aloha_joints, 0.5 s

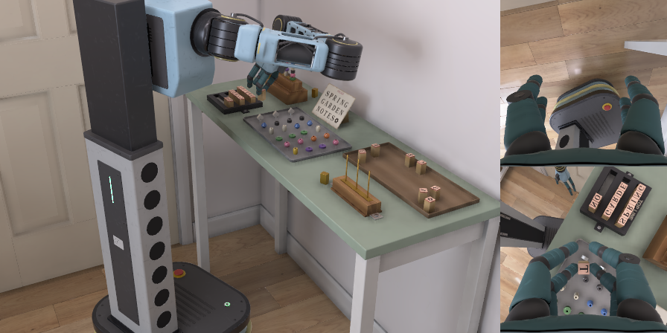R joints 73 56 -82 128 93 -67 58, 350 -70 940, -8 45 -89, 99 17 0, 13, tips 19 -15 131, 19 15 131, -19 15 131, -19 -15 131. L joints 15 48 -102 63 -155 14 44, 145 377 464, 0 0 -100, 87 -49 0, 112, tips 19 66 131, 19 -66 131, -19 -66 131, -19 66 131. Torso joints 695. Base. Camera -977 -1303 1626, 64 61 -47, 69 -73 -1
[0.266, 0.841, -1.782, 1.094, -2.704, 0.252, 0.773, 1.00, 0.019, 0.066, 0.131, 0.019, -0.066, 0.131, -0.019, -0.066, 0.131, -0.019, 0.066, 0.131, 1.276, 0.979, -1.426, 2.228, 1.626, -1.177, 1.019, 0.12, 0.019, -0.015, 0.131, 0.019, 0.015, 0.131, -0.019, 0.015, 0.131, -0.019, -0.015, 0.131, 0.695, 0.000, 0.000, 0.000]

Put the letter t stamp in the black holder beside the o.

[0.264, 0.847, -1.778, 1.103, -2.710, 0.256, 0.775, 1.00, 0.019, 0.066, 0.131, 0.019, -0.066, 0.131, -0.019, -0.066, 0.131, -0.019, 0.066, 0.131, 1.304, 0.405, -1.530, 2.035, 1.143, -1.158, 1.930, 0.12, 0.019, -0.015, 0.131, 0.019, 0.015, 0.131, -0.019, 0.011, 0.130, -0.019, -0.010, 0.130, 0.694, 0.000, 0.000, 0.000]
